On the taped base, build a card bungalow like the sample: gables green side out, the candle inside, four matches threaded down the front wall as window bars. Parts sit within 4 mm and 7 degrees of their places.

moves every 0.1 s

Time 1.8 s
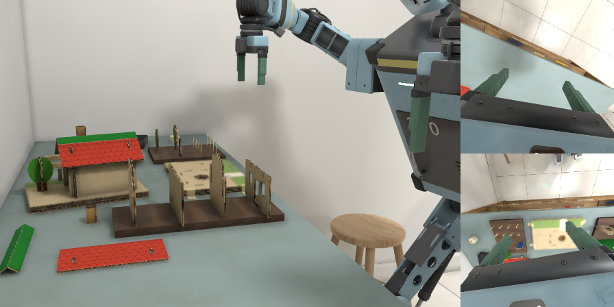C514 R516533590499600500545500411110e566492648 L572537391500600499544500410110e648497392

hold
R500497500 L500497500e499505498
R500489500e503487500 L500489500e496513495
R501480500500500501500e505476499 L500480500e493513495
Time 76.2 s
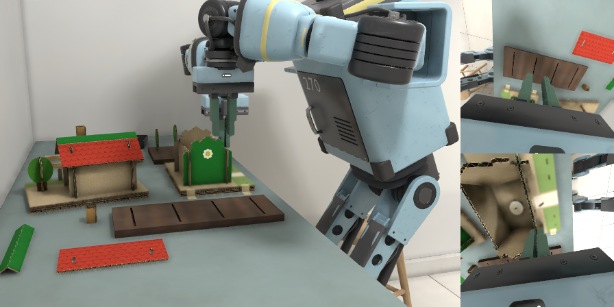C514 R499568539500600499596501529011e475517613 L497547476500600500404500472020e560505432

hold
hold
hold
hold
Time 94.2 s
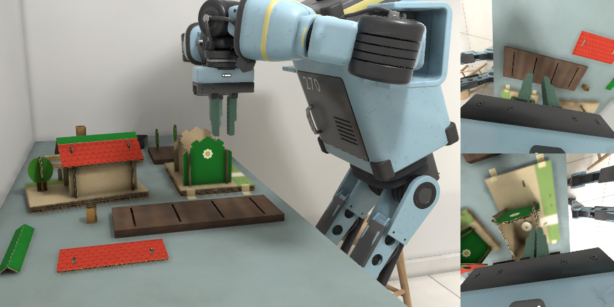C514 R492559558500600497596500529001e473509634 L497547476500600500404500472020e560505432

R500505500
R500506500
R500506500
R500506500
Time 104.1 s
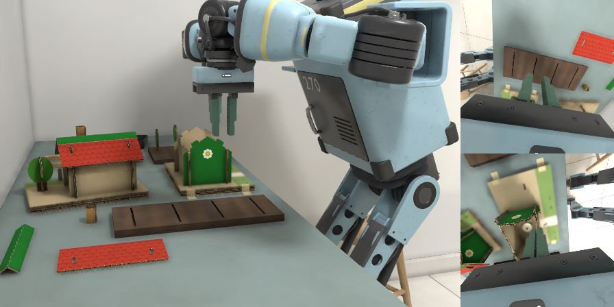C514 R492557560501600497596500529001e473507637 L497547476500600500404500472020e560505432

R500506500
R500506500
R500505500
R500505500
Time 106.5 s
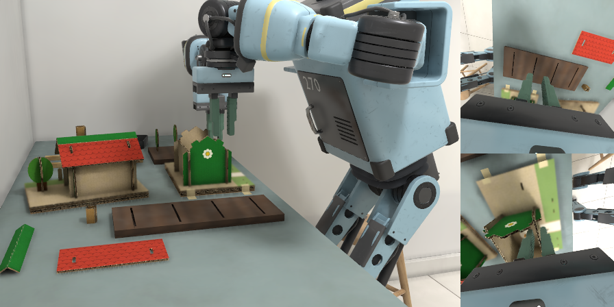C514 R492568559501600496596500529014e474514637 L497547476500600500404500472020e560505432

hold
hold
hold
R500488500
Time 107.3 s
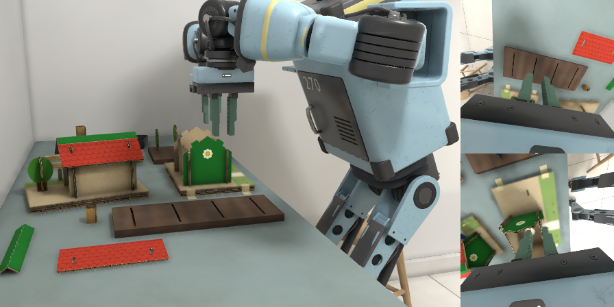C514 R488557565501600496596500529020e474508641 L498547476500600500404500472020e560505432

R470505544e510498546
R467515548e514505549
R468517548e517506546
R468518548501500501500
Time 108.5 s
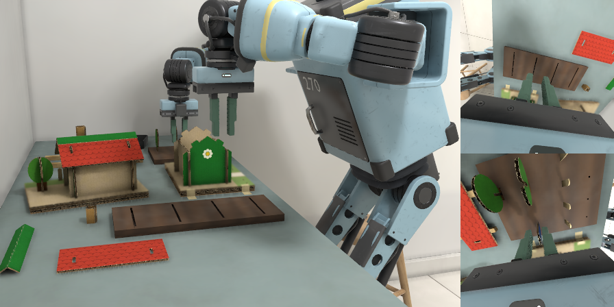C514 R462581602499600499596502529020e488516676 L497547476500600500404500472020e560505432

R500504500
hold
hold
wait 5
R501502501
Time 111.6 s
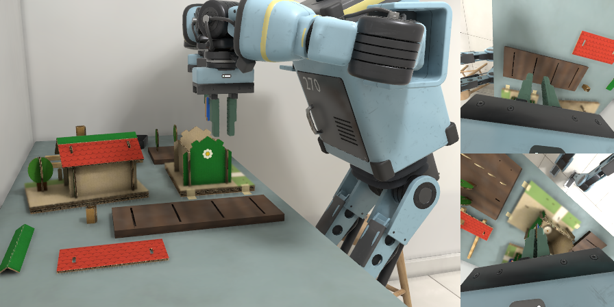C514 R489545567499600500589501454003e474499642 L498547476500600500404500472020e560505432

R530525458499527500500
R526538464499523500500
R518545476499516500500
R509546488499508500500
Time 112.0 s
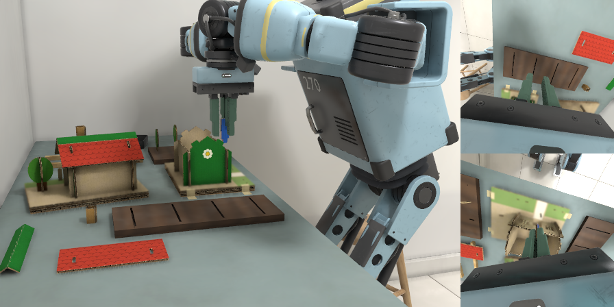C514 R501559551500600499569500428003e473506624 L498547476500600500404500472020e560505432

R504542495499504500500
R501534498e501516498
R500524500
R500516501
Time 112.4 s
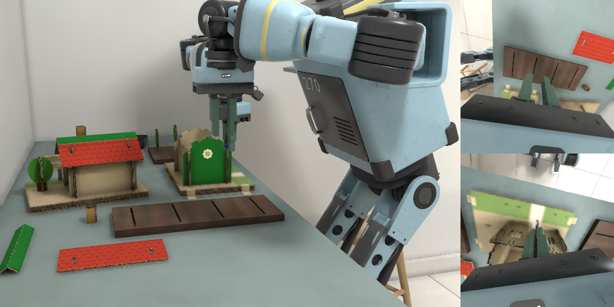C514 R502574550500600499567499426003e474514623 L497547476500600500404500472020e560505432

R500509500
R499505500
R499502500
hold
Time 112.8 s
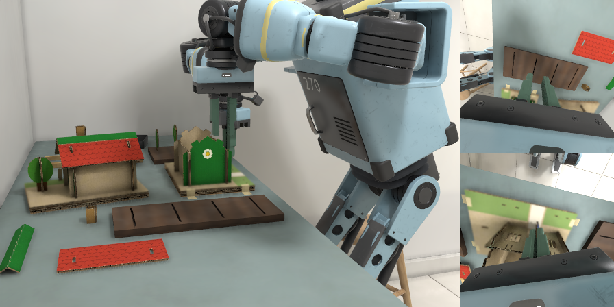C514 R502577550500600498567499425003e474516623 L497547476500600500404500472020e560505432

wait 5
R501501500
R502502501
R502504501501500499500
R501505501
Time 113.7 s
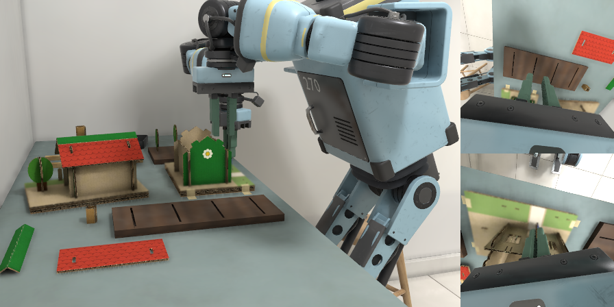C514 R502578550500600499567499426003e474516623 L498547476500600500404500472020e560505432

R500506500
R500506500
R500505500
R500505500
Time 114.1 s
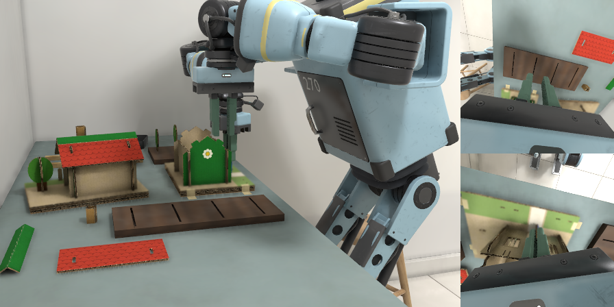C514 R502580550501600499567499425003e474518623 L497547476500600500404500472020e560505432

R500506500
R500506500
R500504500
hold
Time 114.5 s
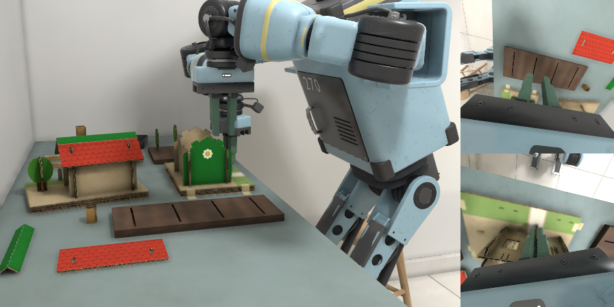C514 R502582550501600499567499425003e474519623 L498547476500600500404500472020e560505432

hold
R500500500500500500500
hold
hold
hold
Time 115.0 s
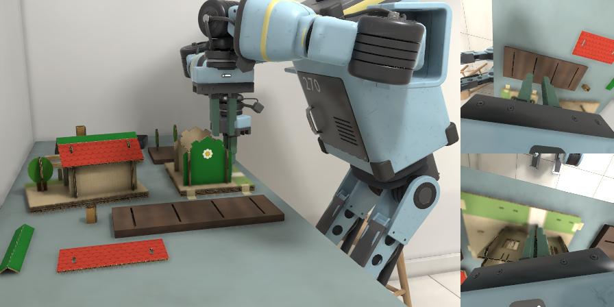C514 R502582550500600499567499425003e474519623 L497547476500600500404500472020e560505432

R500500500500500500511
hold
hold
hold
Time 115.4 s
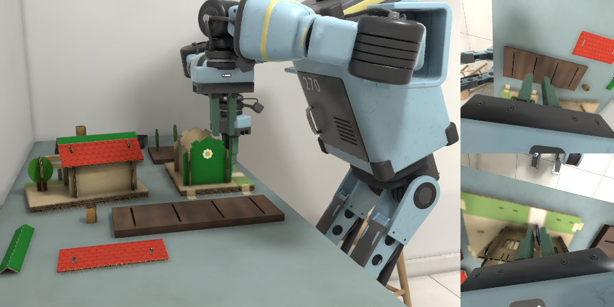C514 R502582550500600499567499425014e474519623 L497547476500600500404500472020e560505432

hold
hold
hold
hold
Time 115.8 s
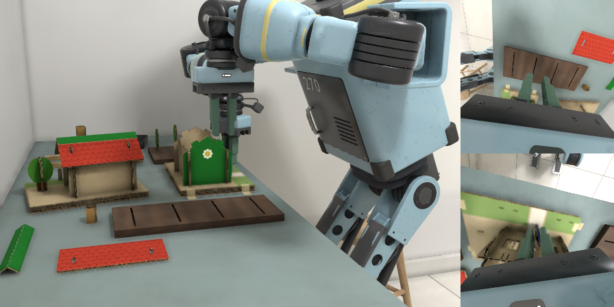C514 R502582550500600499567499425014e474519623 L497547476500600500404500472020e560505432

R500490500
R500478500
R499466501
R498460505500498500500
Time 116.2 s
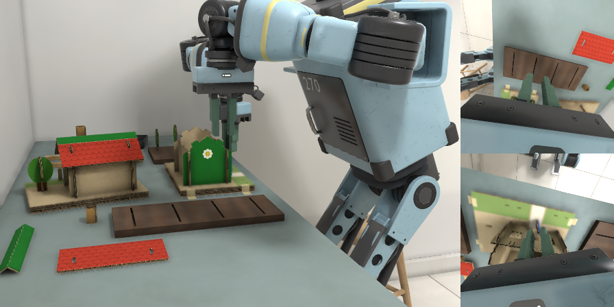C514 R502571551500600499567499426014e474515623 L497547476500600500404500472020e560505432

R492464519500489500500
R486474533500480499500
R483488541500476499500e502489546
R482499543501475500500
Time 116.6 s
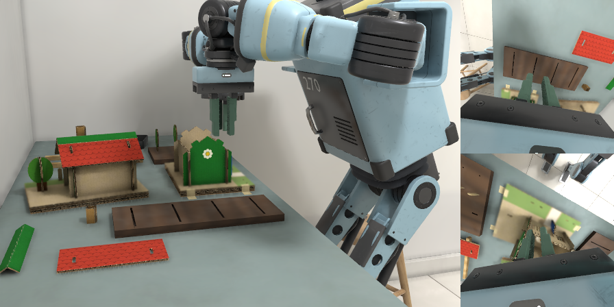C514 R496562565500600499586499448014e473508637 L497547476500600500404500472020e560505432

R482507543501474500500
R482511543500474500500
R482513543500474500500
R482515544500474500500
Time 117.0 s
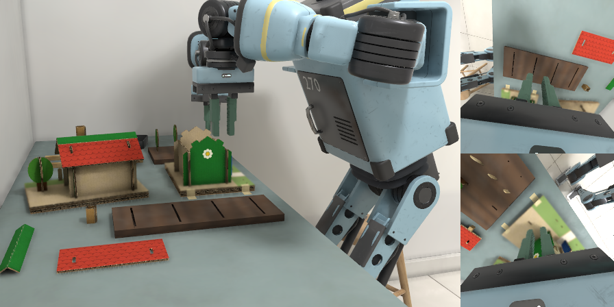C514 R488567583500600499599500484014e478509658 L497547476500600500404500472020e560505432

R482516543500474500500e520501544
R483517542500475500500
R484517538500477501500
R487520533500480501500
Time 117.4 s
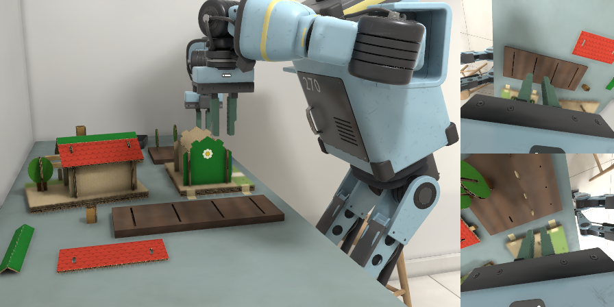C514 R480574601499600499598501520014e487510676 L497547476500600500404500472020e560505432

R491523522500487500500
R495525511500494500500
R498520504
R499514500501499500500
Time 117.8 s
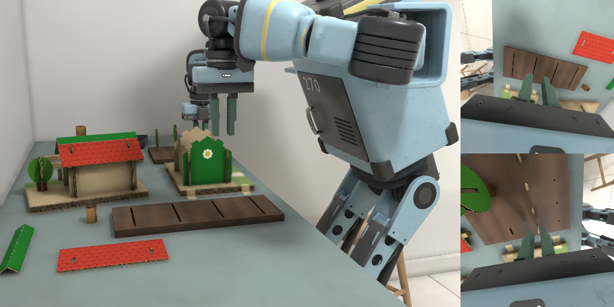C514 R478584605499600499596501529014e491514681 L497547476500600500404500472020e560505432

R500508500
R500505500
R500502500
hold
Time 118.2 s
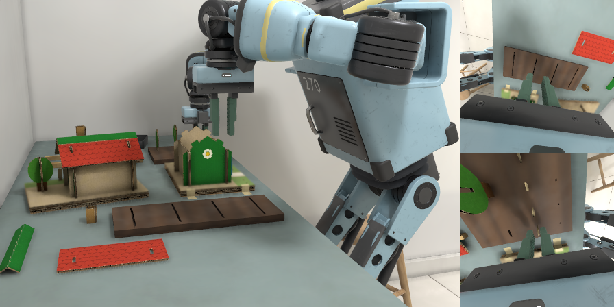C514 R478586605499600499596501529014e491515680 L497547476500600500404500472020e560505432

hold
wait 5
R501500501500501500494
hold
R500500501500500500494
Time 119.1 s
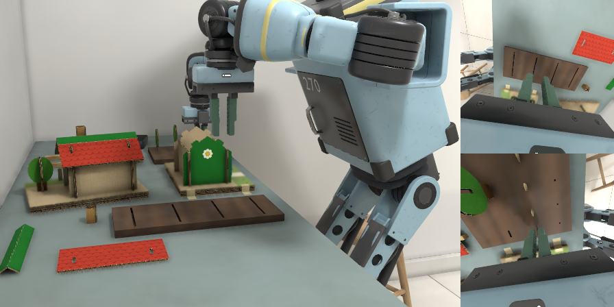C514 R478586605499600499596501528004e491515681 L497547476500600500404500472020e560505432

R500500500500500500497
R500500500
R500500500500500500497
hold
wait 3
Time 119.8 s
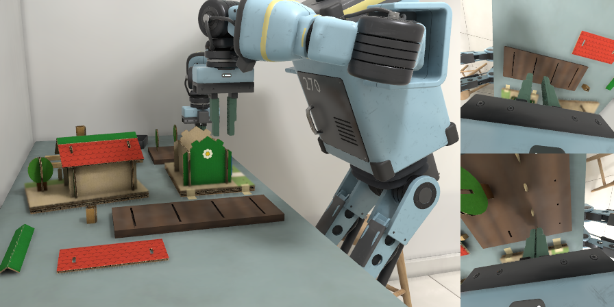C514 R478586605499600499596501528001e491515681 L497547476500600500404500472020e560505432

R500489500
R502477497e499488501
R508472484e491488491
R514474468e481492476
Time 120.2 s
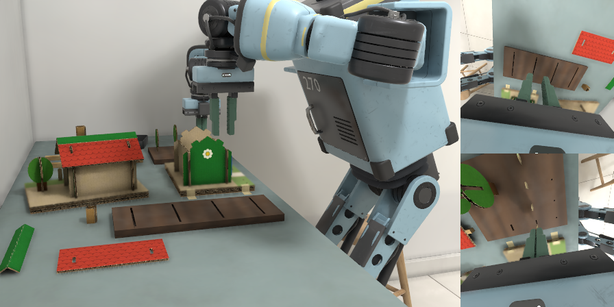C514 R480578603499600499596501528001e490511679 L497547476500600500404500472020e560505432

R520477454e473494460
R524479446e470494447
R527482443e472495440
R527484442e477496435
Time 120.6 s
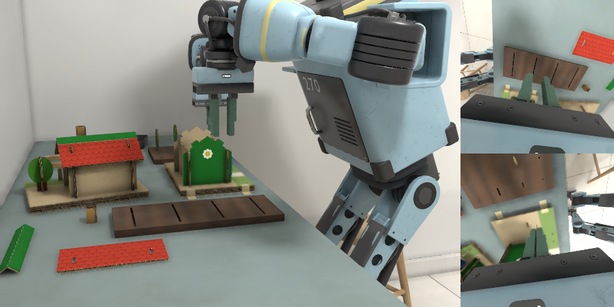C514 R490569581499600500596501528001e478509658 L497548476500600500404500472020e560505432

R527489442e483497433
R527497442500499500500e489501432
R527504441e496505430
R527509442e502508433
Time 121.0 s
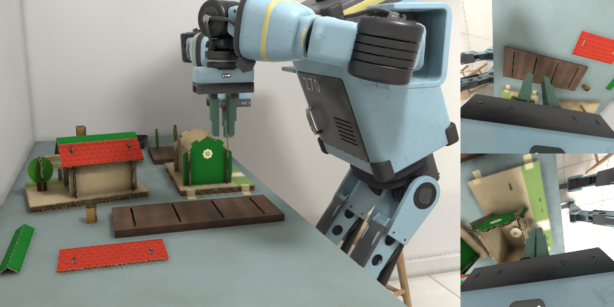C514 R502566556500600500596500529001e473509628 L497547476500600500404500472020e560505432

R524515449e507510441
R520519457
R515520468
R511521477
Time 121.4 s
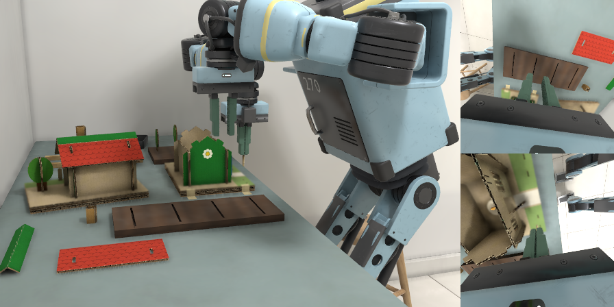C514 R512574537500600500596500529001e477514606 L498547476500600500404500472020e560505432

R506518487
R502514495
R500509499500500500500
R499505500
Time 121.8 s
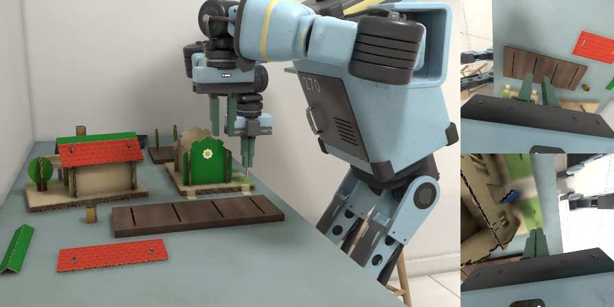C514 R514580533500600500596500529001e478518602 L497547476500600500404500472020e560505432

hold
R500501500
hold
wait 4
R500501501
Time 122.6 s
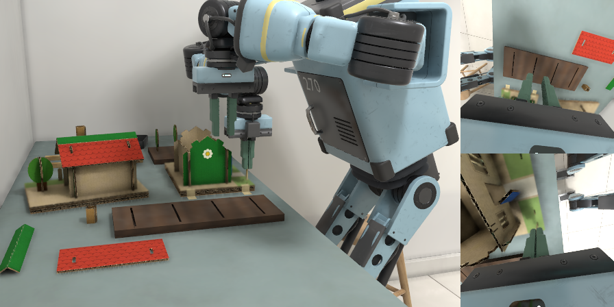C514 R514580533500600500596500529001e478518602 L497547476500600500404500472020e560505432

R500502502499500500500
R501504502
R501505501
R500506500
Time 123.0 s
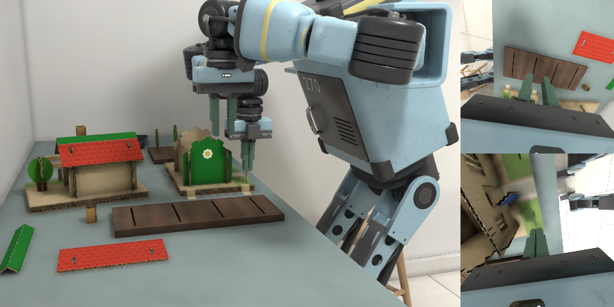C514 R514582534500600499596500529001e478519603 L497547476500600500404500472020e560505432

R500505500
R500505500
R500505500
R500506501
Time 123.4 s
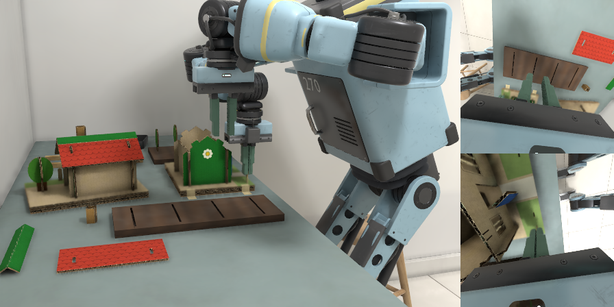C514 R514584534500600499596500529001e478521603 L498547476500600500404500472020e560505432

R500506501
hold
R500502501
hold
hold
R500500500500500500500
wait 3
R500500500500500500513
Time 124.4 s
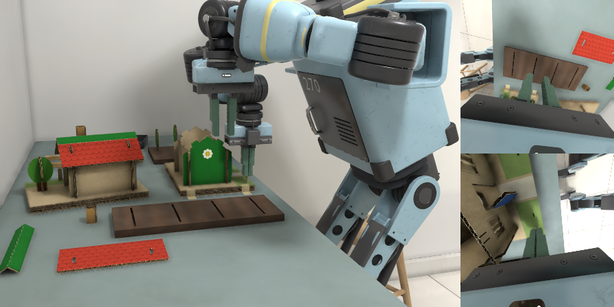C514 R514585534500600498596500529001e479521604 L497547476500600500404500472020e560505432

hold
hold
hold
hold
hold
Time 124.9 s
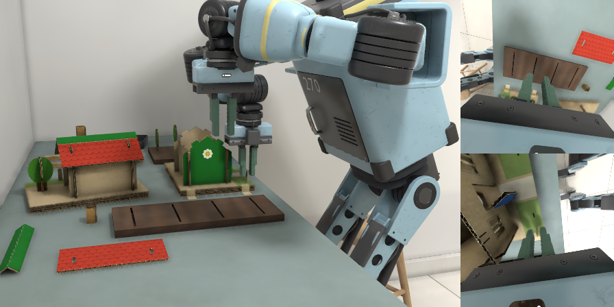C514 R514585534500600498596500529014e479521604 L497547476500600500404500472020e560505432

R500489500
R498478503
R493473515
R487473530501500500500
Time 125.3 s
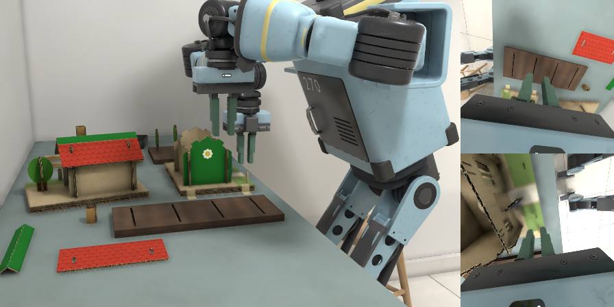C514 R512576538500600499596500529014e477517607 L498547476500600500404500472020e560505432

R480475543
R477479551
R475481555e495485562
R475484555e500485565
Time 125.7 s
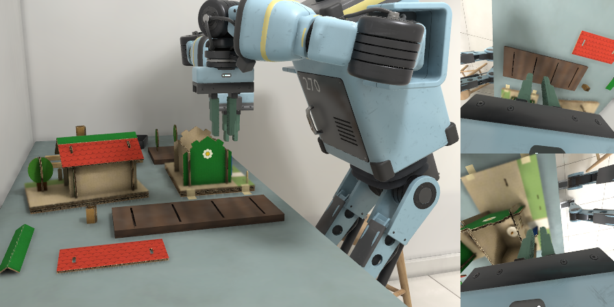C514 R501567560499600499596501529014e473511630 L497547476500600500404500472020e560505432

R474492556e506491568
R474502557e513498568
R475510557500500500500e520503565
R475513556e525503562
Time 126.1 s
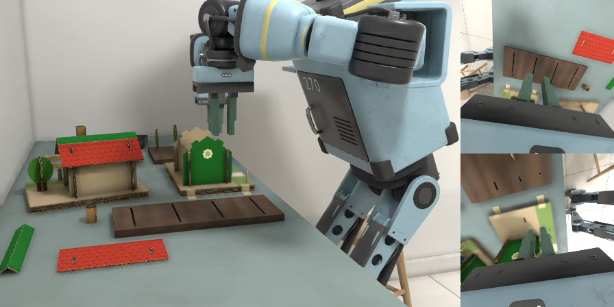C514 R489569585499600498596501529014e478509659 L497547476500600500404500472020e560505432

R475515556e529503558
R475515554e531502552
R477516550e531501545
R481517543
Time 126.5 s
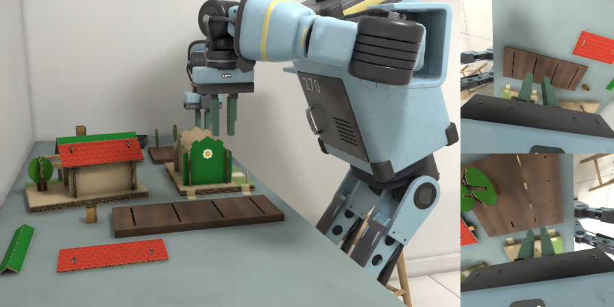C514 R479575607499600499596502529014e491510682 L497547476500600500404500472020e560505432

R486519532500500500500
R491521521
R495518510
R498514503
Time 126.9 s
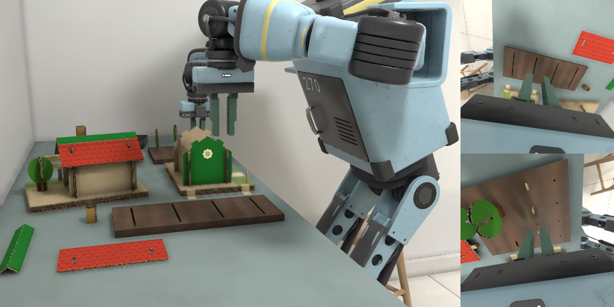C514 R475584615499600498596501529014e498512688 L497547476500600500404500472020e560505432

R500509499
R500505499
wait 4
R500500500
hold
hold
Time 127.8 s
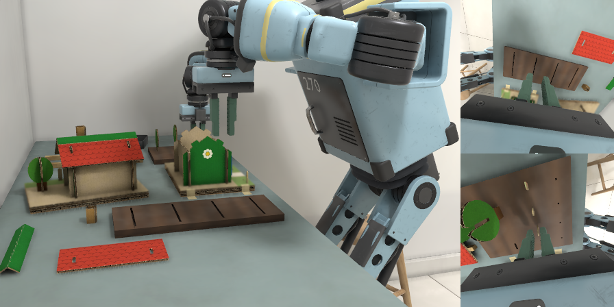C514 R475585614499600499596501529014e497513688 L497547476500600500404500472020e560505432

R500500500500500500494
hold
R500500500500500500496
R500500500500500500497
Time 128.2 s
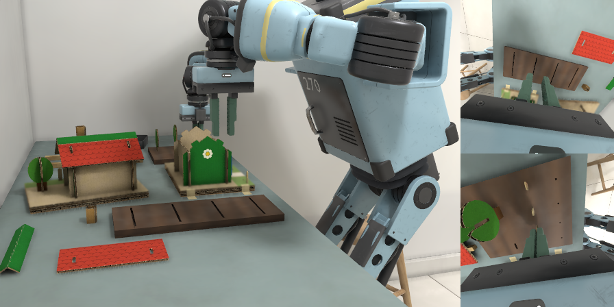C514 R475585615499600499596501529002e497513688 L497547476500600500404500472020e560505432

hold
hold
R500500500500500500497
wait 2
R500488500
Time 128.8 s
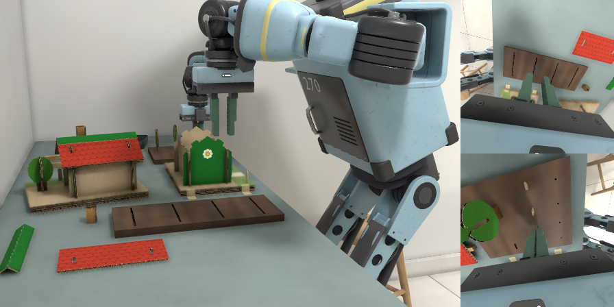C514 R475585615499600499596501529001e497513688 L497547476500600500404500472020e560505432

R501477497
R507475483
R515480467e479494478
R522485453e470497465
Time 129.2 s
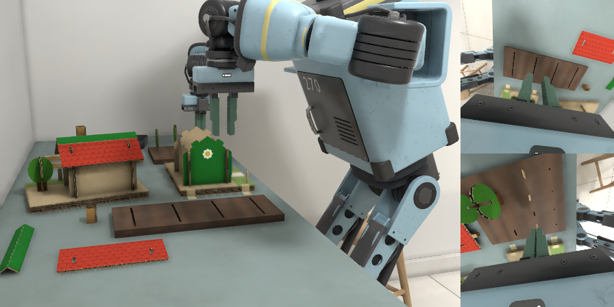C514 R479576607499600498596502529001e493511684 L498547476500600500404500472020e560505432

R525490445e465500451
R527492441
R527492442
R528493442
